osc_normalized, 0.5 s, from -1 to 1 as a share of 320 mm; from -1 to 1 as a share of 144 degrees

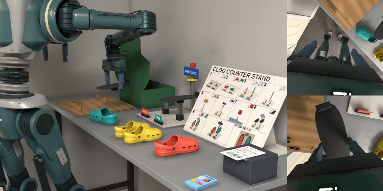R 407 -187 950, 0 0 -100, -17 -99 0, 77. L 271 50 1078, 0 0 -100, 0 -100 0, 110. Base. Camera -1110 -1271 1294, 84 51 -21, 52 -86 -1

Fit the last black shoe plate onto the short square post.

[0.000, 0.000, 0.000, 0.000, 0.000, 0.000, -0.22, 0.000, 0.000, 0.000, 0.000, 0.000, 0.000, -1.00, 0.099, -0.018, -0.105]
